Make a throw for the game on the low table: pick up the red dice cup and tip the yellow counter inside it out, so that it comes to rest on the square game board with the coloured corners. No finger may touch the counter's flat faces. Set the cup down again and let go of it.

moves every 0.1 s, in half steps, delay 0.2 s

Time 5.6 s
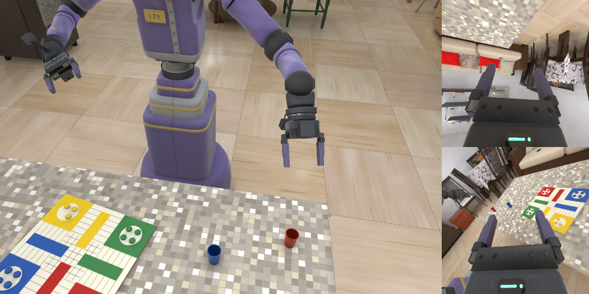C543 R398618433548513413417537459068e377601529 L550632374506571429600500508068e543603464

R500540502e502542496 L500540502e500542496
R500538502e502540496 L500536502e502540496
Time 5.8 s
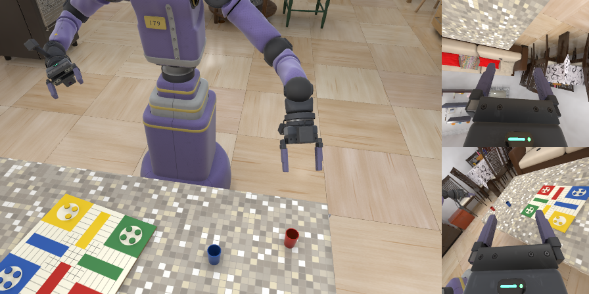C543 R398621433548513413417537459068e377603529 L550636374506571430600500509068e543606464

R500536502e502540496 L500534502e502540496
R500538502e502542496 L498538502e500542496
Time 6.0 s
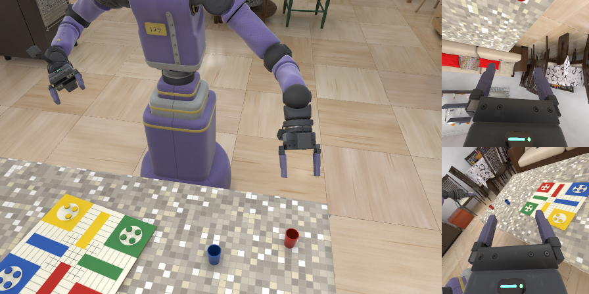C543 R398625433548514413417537460068e377608529 L550641374506571430600500508068e543610464

R498538502e502540496 L498540502e502542496
R498538502e502542496 L500538502e502542496
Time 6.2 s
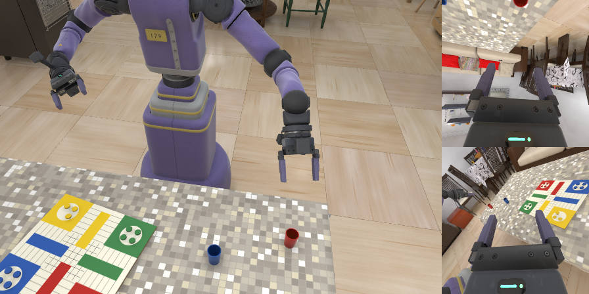C543 R398631433548514413416537460068e378615529 L550646374506571430600500508068e544617464

R500540502e504542496 L500538502e502542496
R500540502e504542496 L500540502e502542496
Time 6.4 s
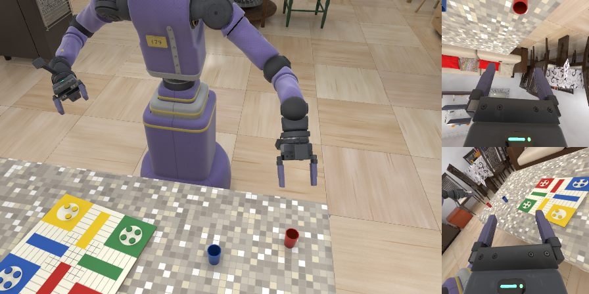C543 R398634433548514413416537460068e378617529 L550649374506571430600500508068e544619464

R500540502e504544496 L498540502e502542496
R500542502e504544496 L500540504e502544496
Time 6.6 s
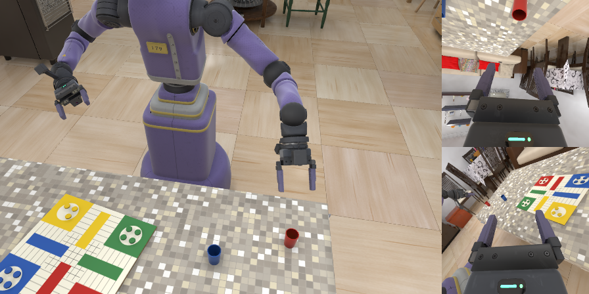C543 R398640433548514413417537460068e379624529 L550655374506571430600500509068e545626464

R498542502e504544496 L500540504e502542496
R498538502e504542496 L498538502e502540496
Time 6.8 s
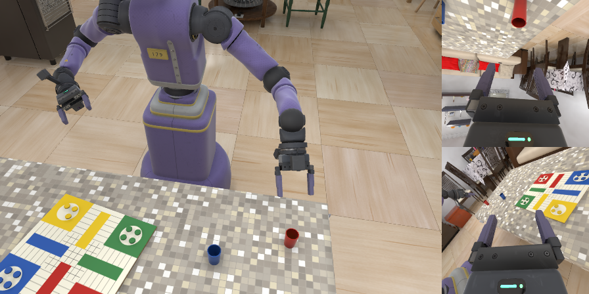C543 R398644433548514413416537460068e380628529 L550660374506571430600500508068e545631464

R500536502498500500500e504542496 L500536502e502540494
R500540502e506544496 L500538502e502542496
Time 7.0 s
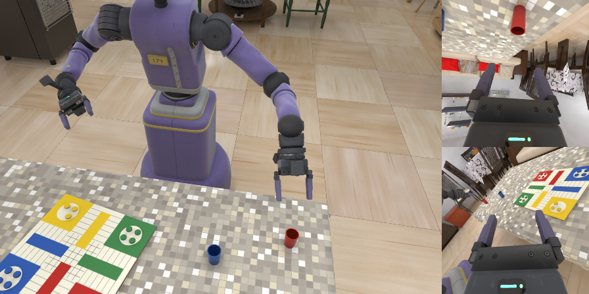C543 R398648433548514413417537460068e380631529 L550663374506571430600500508068e545633464

R500540502e506544496 L500538502e502542496
R500534502e504542496 L500532502e502540496
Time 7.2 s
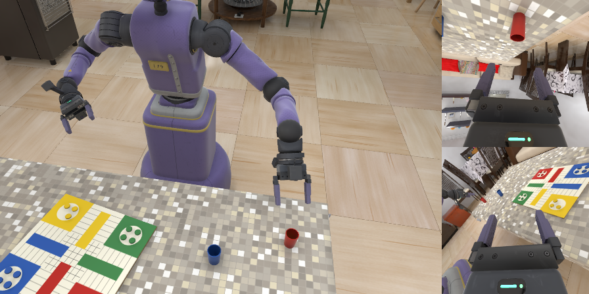C543 R398652433548513413416537459068e381635529 L550667374506571430600500509068e546637464

R500526502e502538498 L498526502e504536496
R500520502e502530498 L498518502e504528496
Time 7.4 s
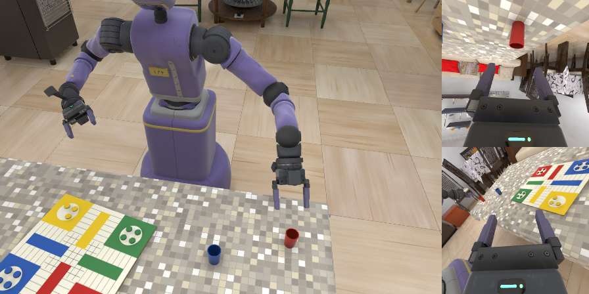C543 R398657433548513413416537459068e382640529 L550672374506571430600500509068e546642464

R498514502e504520496 L500512502e502516496
hold
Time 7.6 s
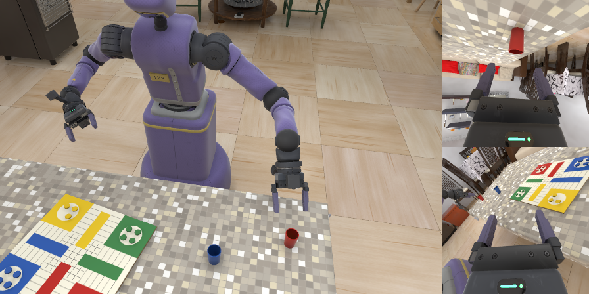C543 R398661433548513413416537459068e383646529 L550675374506571430600500508068e547647464

R500502502498500500500 L500500502498500500500
R500500502
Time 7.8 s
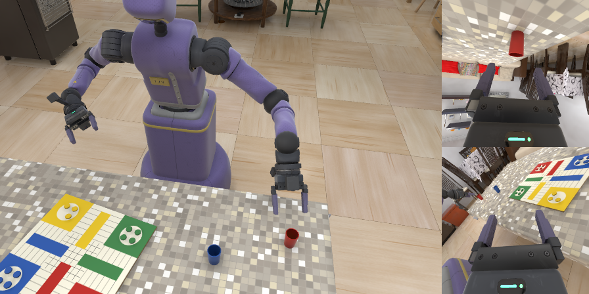C543 R398662433548513413416537459068e383647529 L550676374506571430600500508068e547648464

hold
hold
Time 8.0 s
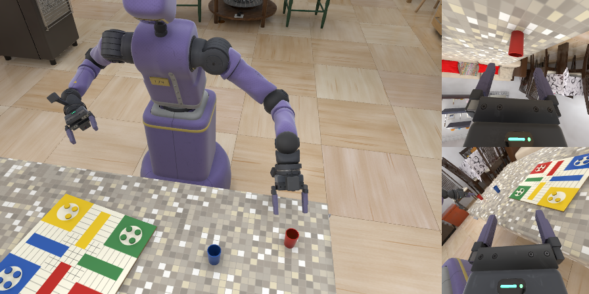C543 R398662433548513413416537459068e384647529 L550676374506570429600500508068e547648464

L500514498500500500495
L501530492
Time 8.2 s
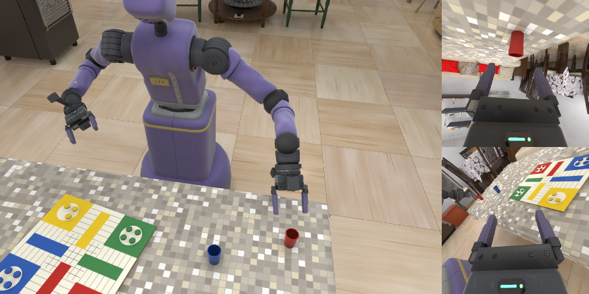C543 R398662433548512413416536459068e384647529 L550676374506570429600500508068e547648464

L505544482
L506548471500500500495
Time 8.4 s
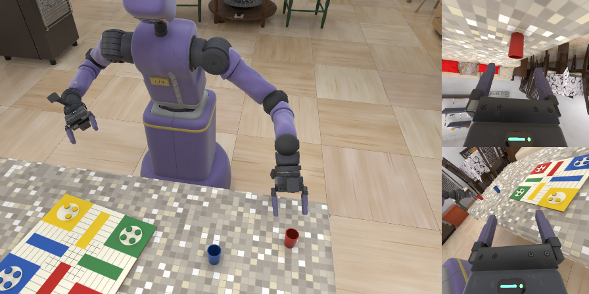C543 R398662433548512413416536459068e384647529 L550680373506570429600500508063e546649463

L504542468
L502534470
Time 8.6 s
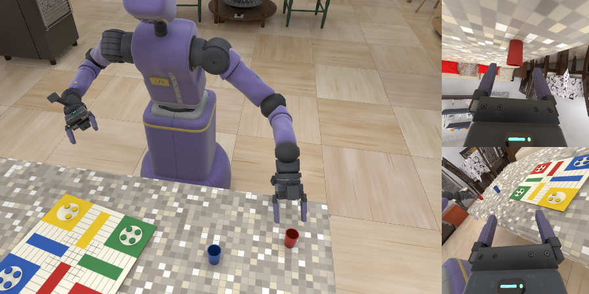C543 R398662433548513413416536459068e384647529 L551685370506570429600500508058e543651460

L500528474
L500524478
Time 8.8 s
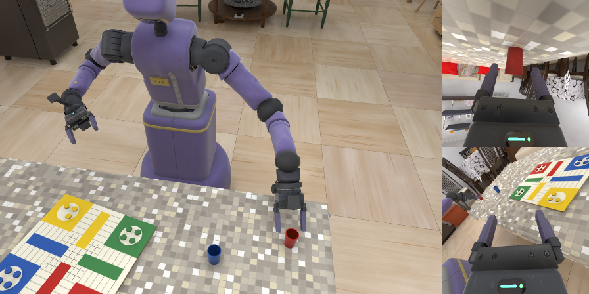C543 R398662433548513413416537459068e384647529 L551688367506570429600500508058e542651457

L501516484
L499510490500500498497
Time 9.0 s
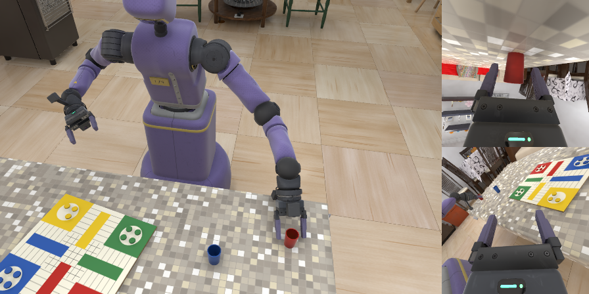C543 R398662433548513413416537459068e384647529 L551692364506570429600500508058e539652454

L500504496500500500497
hold
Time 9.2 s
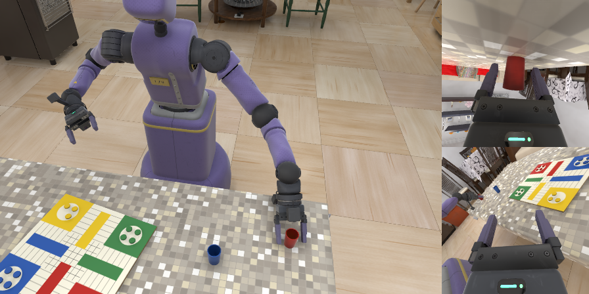C543 R398662433548513413416537459068e384647529 L551694362506570429600500508058e537652450

hold
L498498504500500500495
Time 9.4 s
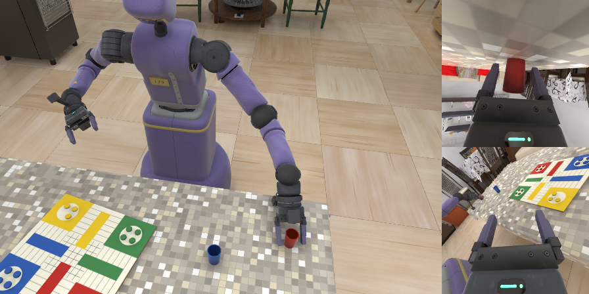C543 R398662433548513413416537459068e384647529 L552694362506570429600500508055e536652450

hold
L500498502500500498495
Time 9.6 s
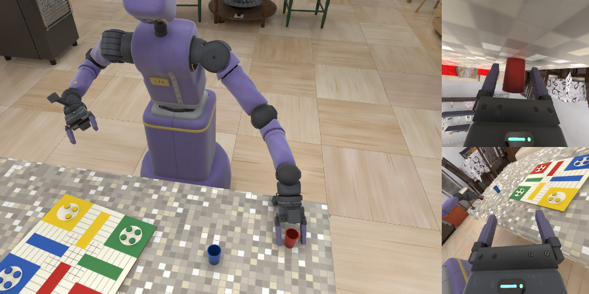C543 R398662433548512413416537459068e384647529 L552694362506570429600500508050e536652450

hold
L498498502500500500495
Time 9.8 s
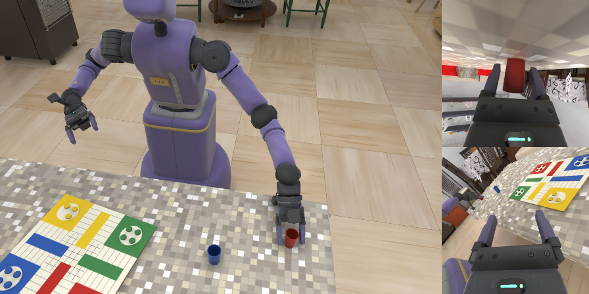C543 R398662433548512413416537459068e384647529 L552694362506570429600500508045e536652450

hold
L500496502500500500495
